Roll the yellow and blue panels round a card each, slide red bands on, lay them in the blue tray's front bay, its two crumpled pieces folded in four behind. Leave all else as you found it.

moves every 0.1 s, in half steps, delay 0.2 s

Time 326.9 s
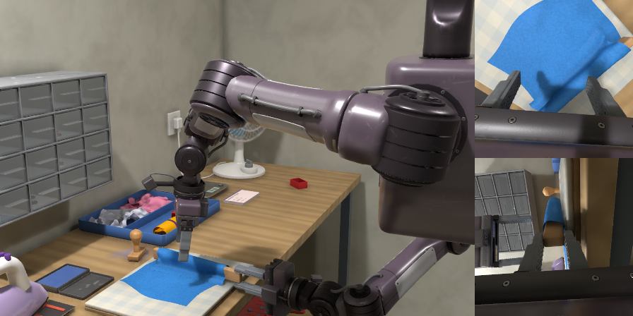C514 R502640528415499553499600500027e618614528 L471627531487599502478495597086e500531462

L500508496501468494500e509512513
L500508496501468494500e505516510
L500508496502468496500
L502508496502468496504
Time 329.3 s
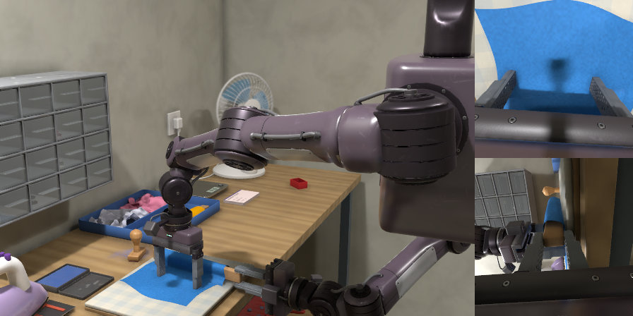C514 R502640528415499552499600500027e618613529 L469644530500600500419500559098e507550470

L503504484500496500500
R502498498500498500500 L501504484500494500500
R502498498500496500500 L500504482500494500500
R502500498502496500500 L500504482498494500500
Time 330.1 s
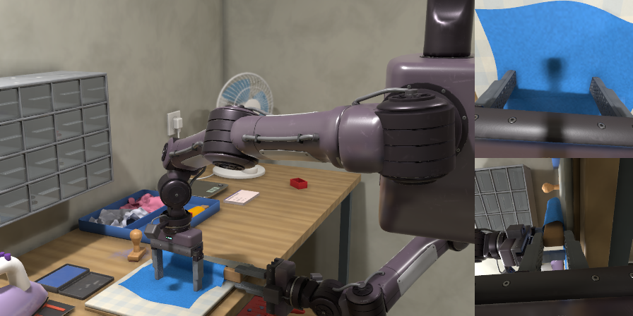C514 R502640528413499549500600500027e619613532 L469644527500600500415500552098e501549465

L500504482498494500500
R500498500500498502500 L500504482498494500500
R500498500500498502500 L500504482500494500500
R500498500500498500500 L500504482
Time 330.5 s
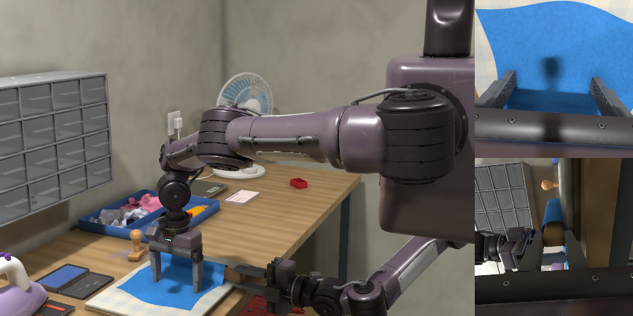C514 R502640528412499547499600500027e620612533 L469644524500600500413500548098e499548462

R502498498500496500500 L500504482498496500500
L501504484498496500500
L501504486500496500500
R500500498502498500500 L501504488500496500500
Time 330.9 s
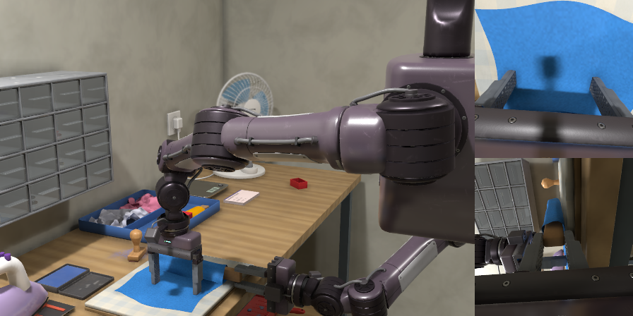C514 R502640528411499545499600500027e620612535 L469644522500600500411500546098e498548459

hold
R500498498500500500500
hold
hold
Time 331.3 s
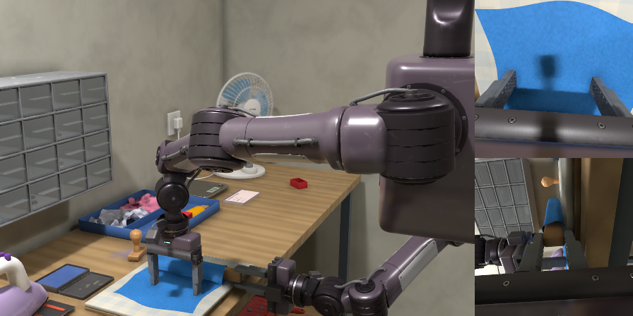C514 R501640528410499544499600500027e620612535 L469644522500600500410500544098e497548458

hold
hold
hold
R502498496
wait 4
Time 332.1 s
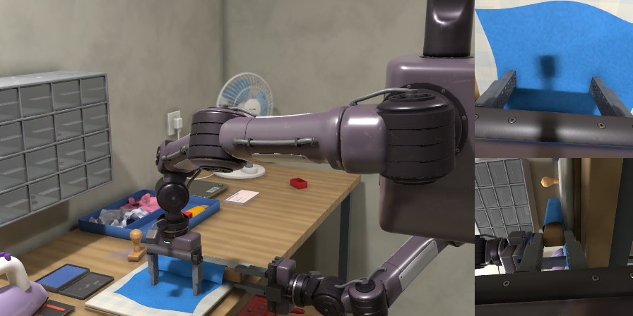C514 R502640528410499544499600500027e620612535 L469644522500600500410500544098e497548458

hold
L501500494498500500507
L502496498498500500509
L505494510
R502496498 L510496521500500500510
R502494500 L510498525
L510498525
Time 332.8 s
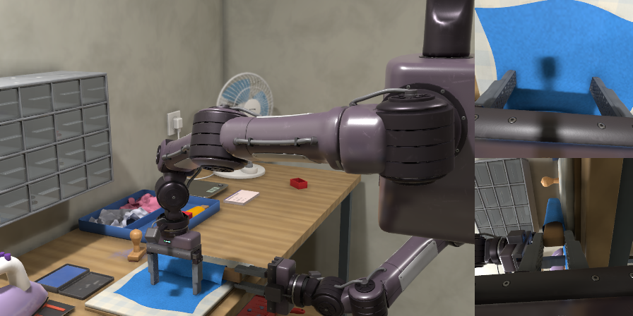C514 R501640528410499544499600500027e620612535 L469644523500600500410500544108e499548462

L507498515e522514522
Le511520507
Le508524501
Le510524501
